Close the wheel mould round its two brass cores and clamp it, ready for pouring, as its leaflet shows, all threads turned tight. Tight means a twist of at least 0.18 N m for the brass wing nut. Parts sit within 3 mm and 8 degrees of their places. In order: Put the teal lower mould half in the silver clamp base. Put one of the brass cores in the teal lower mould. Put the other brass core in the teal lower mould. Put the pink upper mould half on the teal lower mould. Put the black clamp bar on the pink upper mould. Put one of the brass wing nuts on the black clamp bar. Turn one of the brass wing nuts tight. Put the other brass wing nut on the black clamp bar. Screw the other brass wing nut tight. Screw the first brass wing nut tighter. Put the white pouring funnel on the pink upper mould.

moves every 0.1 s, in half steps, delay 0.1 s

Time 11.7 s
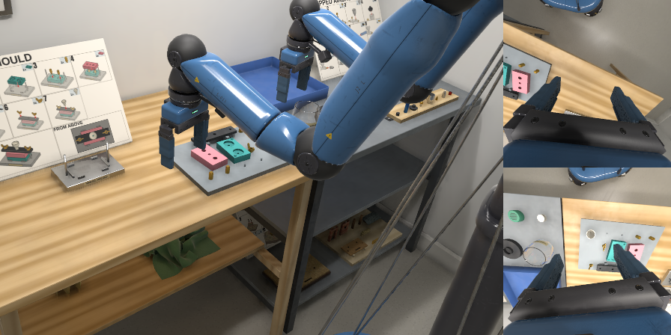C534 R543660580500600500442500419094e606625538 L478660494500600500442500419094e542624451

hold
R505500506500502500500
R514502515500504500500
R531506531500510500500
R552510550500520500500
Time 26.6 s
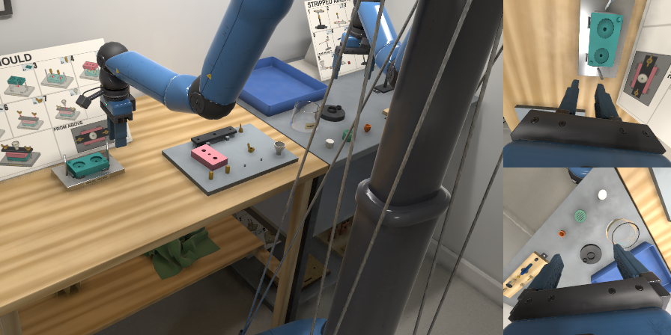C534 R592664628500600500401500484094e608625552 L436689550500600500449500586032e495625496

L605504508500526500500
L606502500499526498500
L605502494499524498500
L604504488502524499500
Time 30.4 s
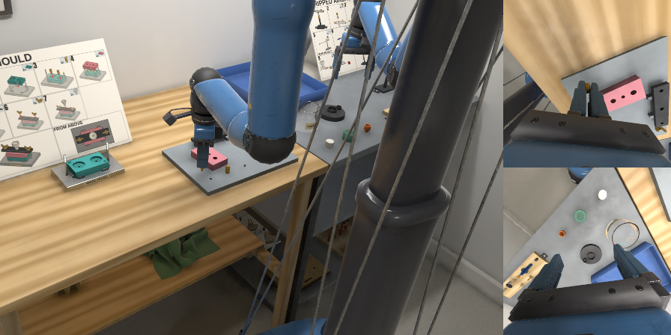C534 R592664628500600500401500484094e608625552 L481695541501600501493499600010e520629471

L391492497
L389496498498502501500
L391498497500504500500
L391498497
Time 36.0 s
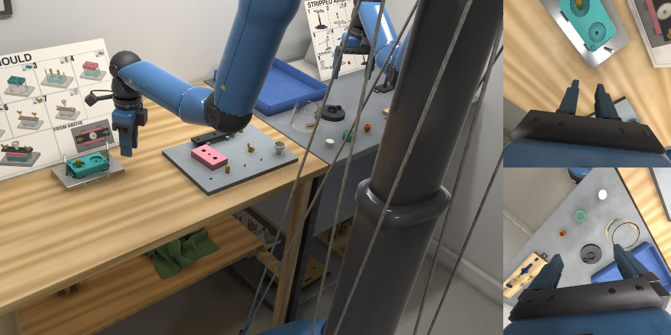C534 R592664628500600500401500484094e608625552 L445691543499600500518500598031e506628487

L609502512499516498500
L609502512501516497500
L609502512501516497500
L609502512500516500500
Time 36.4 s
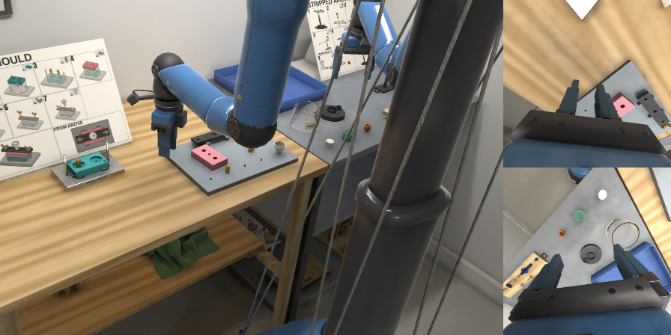C534 R592664628500600500401500484094e608625552 L469691546500600500530500595031e515630479

L608502510500514500500
L601502509501512497500
L592504509501512497500
L576510509501510497500
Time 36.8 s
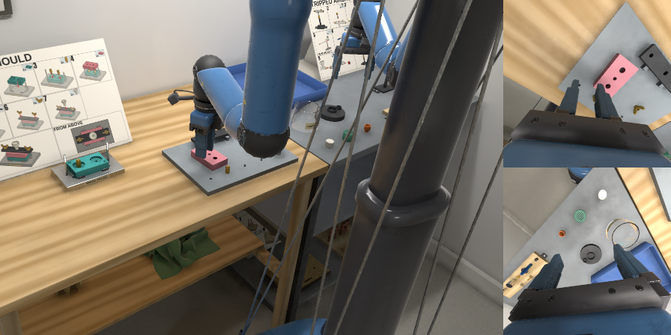C534 R592664628500600500401500484094e608625552 L492692548500600500540500592031e518630472

L557514507501506497500
L537514506
L520512503500502500500
L507508501
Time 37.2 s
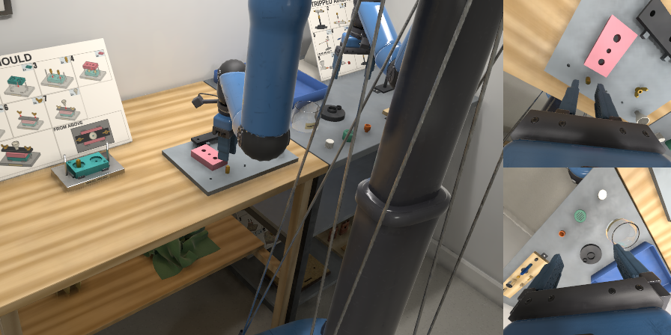C534 R592664628500600500401500484094e608625552 L503694550500600500543500590031e518630471

hold
hold
L500510500
L498524501
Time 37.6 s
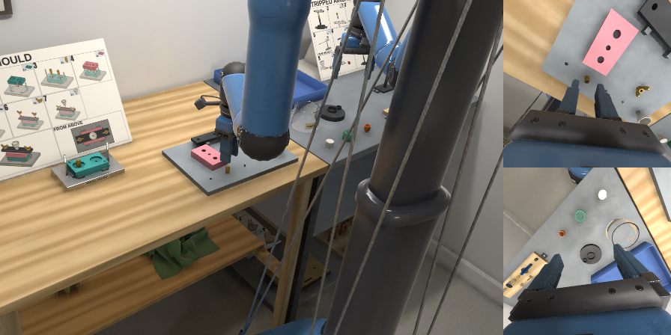C534 R592664628500600500401500484094e608625552 L503695550500600500544500590031e518630471

L498534501499500498500
L500536500
L499530498
L499518498
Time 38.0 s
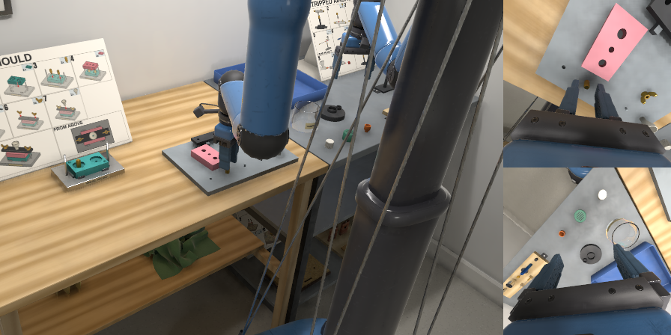C534 R592664628500600500401500484094e608625552 L503703550501600500544500590031e517630473

L500508500
hold
hold
L502500499500500500468
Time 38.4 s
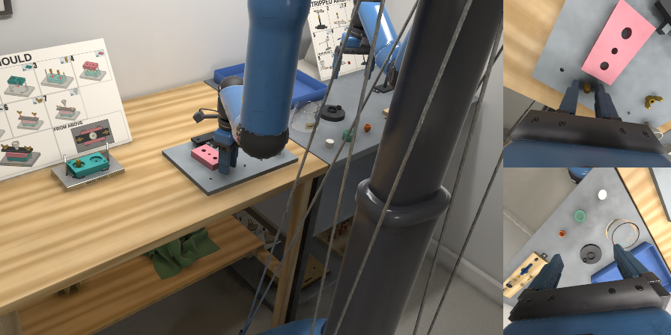C534 R592664628500600500401500484094e608625552 L503705550501600500544500590031e517630473

hold
hold
hold
hold
hold
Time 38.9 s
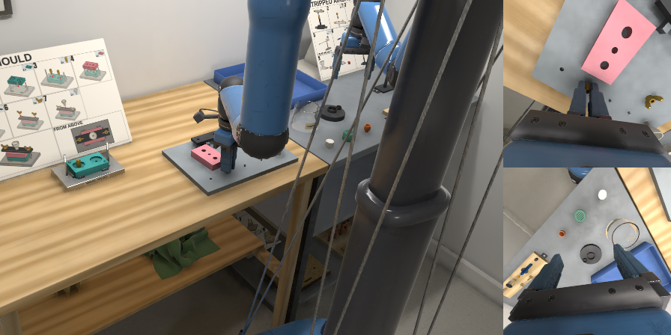C534 R592664628500600500401500484094e608625552 L503705550501600500544500590010e517630473

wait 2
L500486500
L498472501501500502500
L498452501501496502500
L495436498500492500500
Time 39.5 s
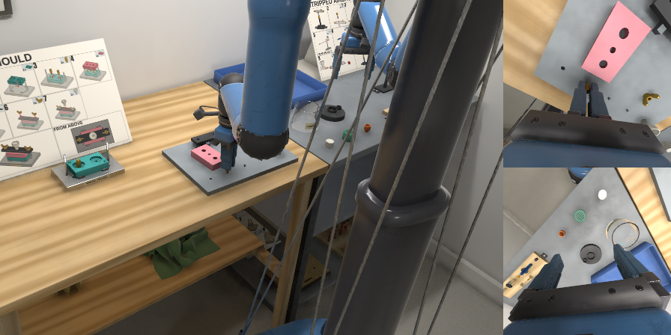C534 R592664628500600500401500484094e608625552 L503700550500600500543500590010e518630472

L474432497500478500500
L447436498500462500500
L421454499498452501500
L405476499497448499500
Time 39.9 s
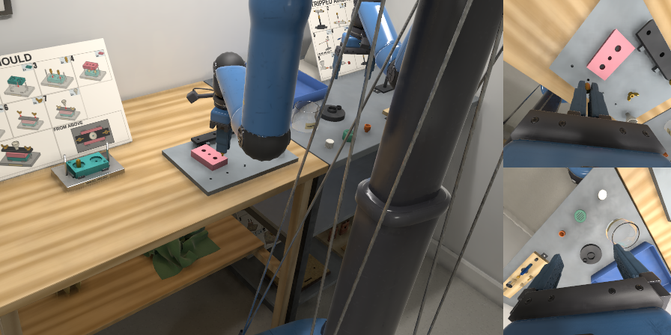C534 R592664628500600500401500484094e608625552 L495686549500600501523499597010e518630473

L397492496500444500500
L394500495499440503500
L395502497498438501500
L395502497498436501500
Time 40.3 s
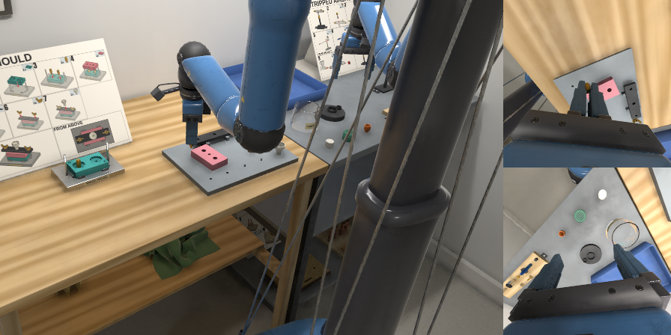C534 R592664628500600500401500484094e608625552 L472684549500600500479500598010e513630482

L395500497499436503500
L394500498501436502500
L394502498501436502500
L394502495498438501500
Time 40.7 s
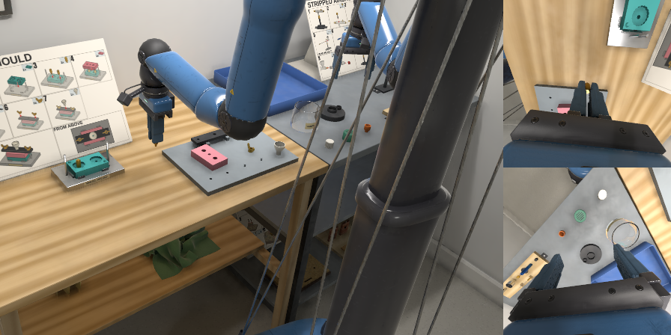C534 R592664628500600500401500484094e608625552 L449684548500600501436500577010e503628491

L394502495498440501500
L398506498501444502500
L411516496501450502500
L425526498499458503500
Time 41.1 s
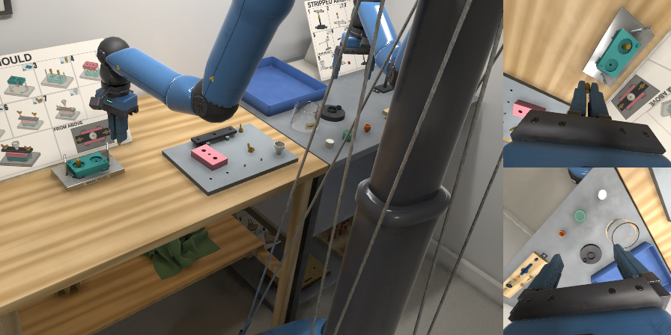C534 R592664628500600500401500484094e608625552 L427686546500600500409500541010e488622498

L447534498499470503500
L470536499500478500500
L487528500500486500500
L496518500501492502500
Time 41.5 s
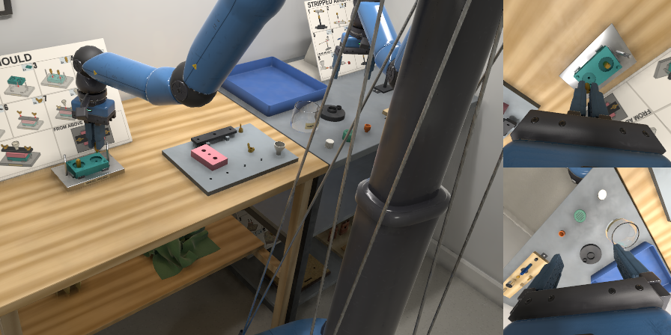C534 R592664628500600500401500484094e608625552 L416693546500600500402501520010e481618502

L500508500
hold
hold
hold
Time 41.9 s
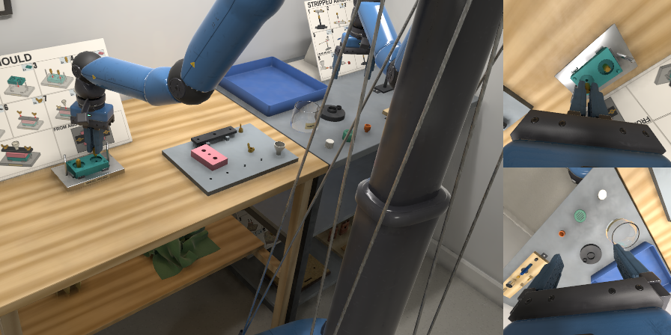C534 R592664628500600500401500484094e608625552 L416695546500600500402499518010e481619502

L500504500
L502508499
L502508499
L500508500
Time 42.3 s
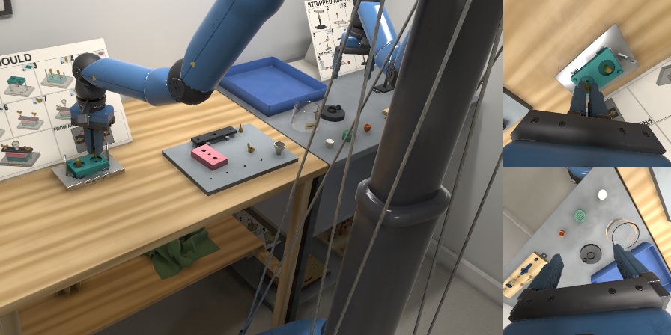C534 R592664628500600500401500484094e608625552 L416697546500600500402500518010e481618502

L500508500
L502510499
L500510500
L500508500
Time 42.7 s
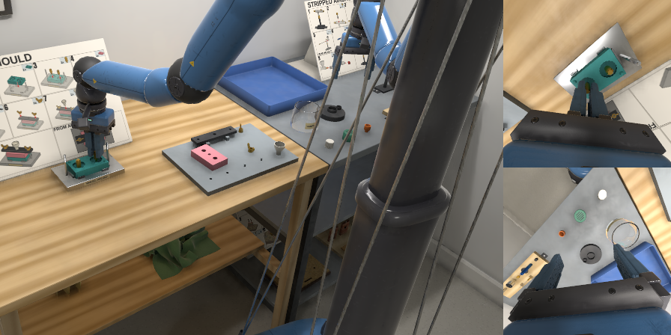C534 R592664628500600500401500484094e608625552 L416699546500600500402500518010e480618502

L502510499
L500510500
L500506500
hold
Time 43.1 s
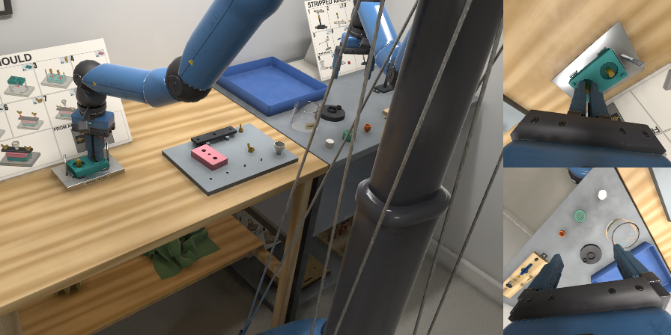C534 R592664628500600500401500484094e608625552 L416701546500600500402500518010e479618503

hold
L500502500499500498510
hold
hold
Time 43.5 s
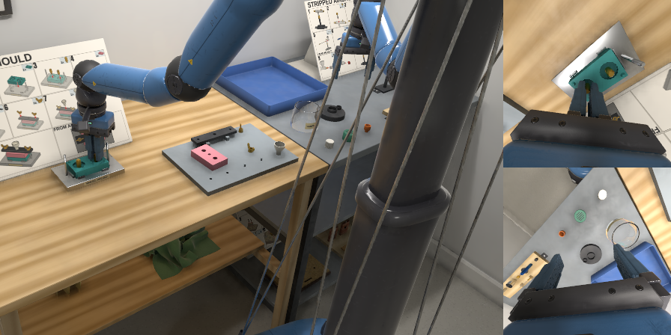C534 R592664628500600500401500484094e608625552 L416701546500600500402500518010e479617503

hold
hold
hold
hold
hold
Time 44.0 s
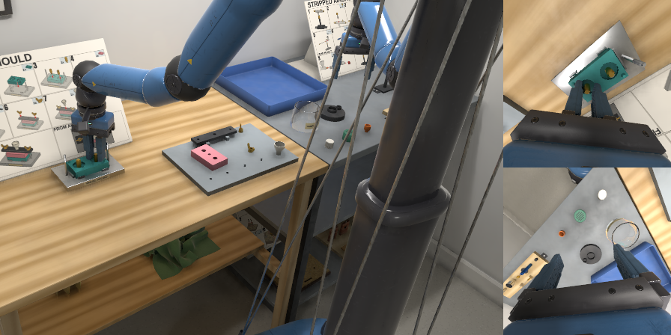C534 R592664628500600500401500484094e608625552 L416701546500600500402500518020e479617503

hold
L500486500
L500470500
L504452498500498500500
L513440500500494500540
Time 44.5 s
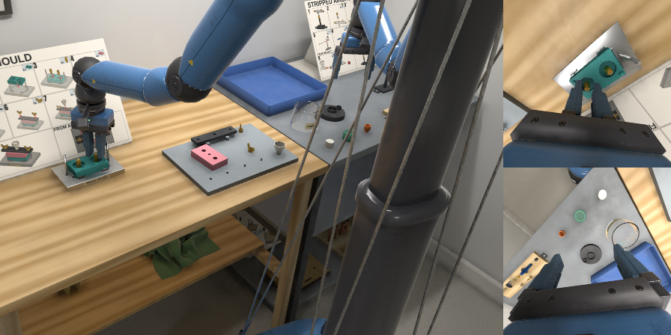C534 R592664628500600500401500484094e608625552 L416696546500600500402500518020e481619502

L543448510500484500540
L576468518500474500540
L598486522500468500540
L608498524499464498540
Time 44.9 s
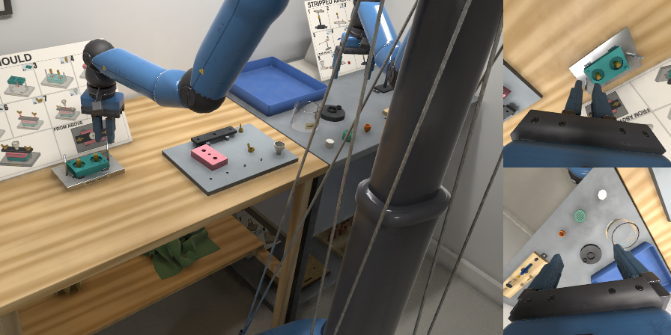C534 R592664628500600500401500484094e608625552 L428687549499600500400499503025e492624498

L608504524499460498540
L608506524500458500527
L608506524502456499500
L607506522501456497500
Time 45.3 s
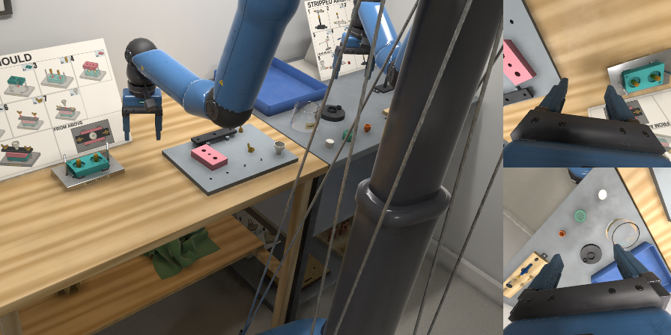C534 R592664628500600500401500484094e608625552 L452687554499600500404499473074e505628492

L608506524501458497500
L607506525500460500500
L600510521500464500500
L590514519501468497500
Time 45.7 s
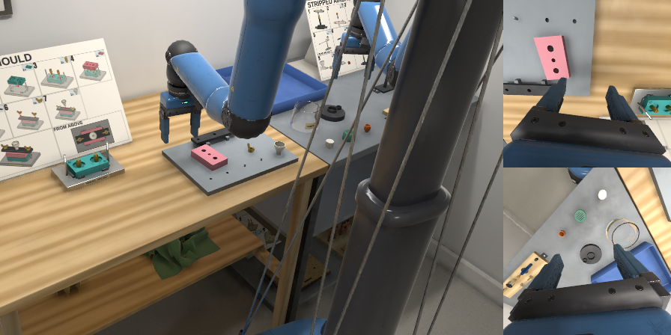C534 R592664628500600500401500484094e608625552 L475688560499600500417499444074e512629488

L573520515501476497500
L551526512502482499500
L528524506502488499500
L513518503499494498500
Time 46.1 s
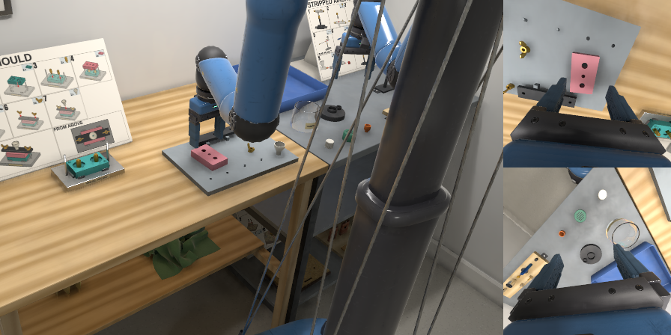C534 R592664628500600500401500484094e608625552 L489693563499600500428500431074e514629487

L504510500
hold
hold
hold
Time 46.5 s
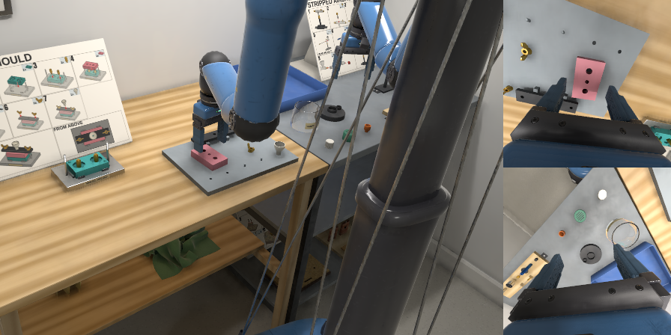C534 R592664628500600500401500484094e608625552 L490695563500600500429500430074e513629487

L500512500
L498526501
L498536501
L500540500
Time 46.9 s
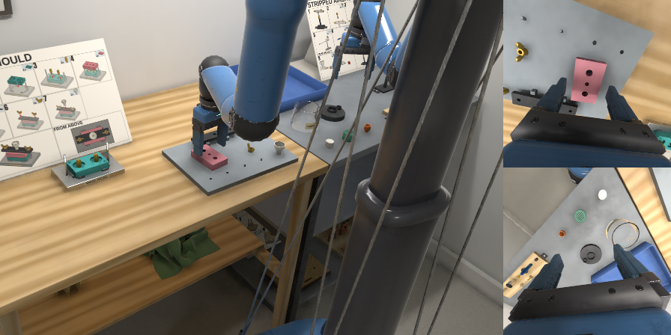C534 R592664628500600500401500484094e608625552 L490700563500600500429500430074e513629488

L500532500
L500520500
hold
L502502499
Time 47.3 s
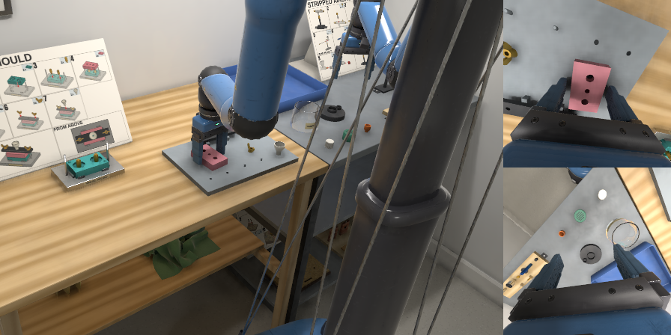C534 R592664628500600500401500484094e608625552 L490705563500600500429500430074e513629489

L502500499503500501460
L500500500502500499460
L500498500500500500460
hold
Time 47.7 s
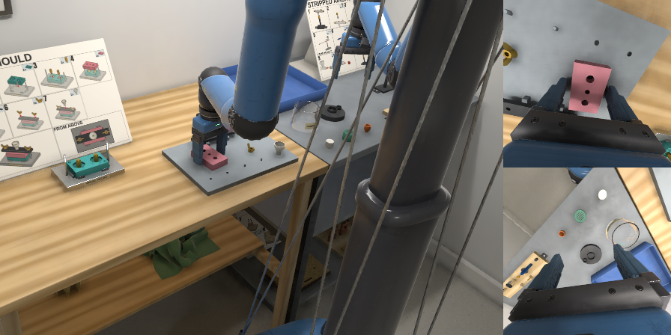C534 R592664628500600500401500484094e608625552 L490705564500600501429501430066e513629489

L499500498500500500460
L499500498500500500460
L500500500500500500490
L500500500500500500490
L500500500500500500490
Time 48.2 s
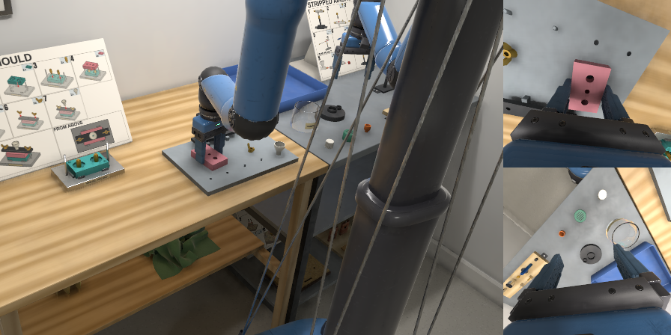C534 R592664628500600500401500484094e608625552 L490705563500600501429500430056e513629489

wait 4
L500488500500498500500
L499470498500494500500
L492444497500484500500
L481422494500474500500
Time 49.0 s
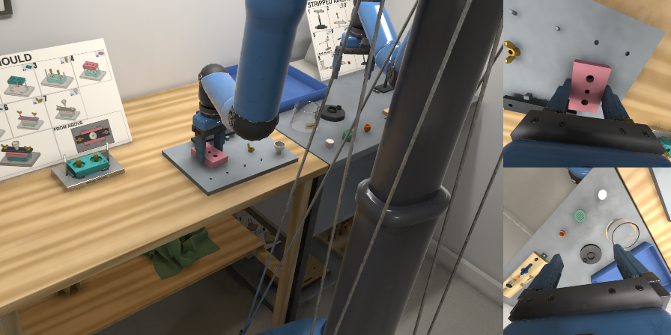C534 R592664628500600500401500484094e608625552 L490701563500600500432500427056e513629487

L459418489500464500500
L434428484497458499500
L413452479497454499500
L400474475500452500500
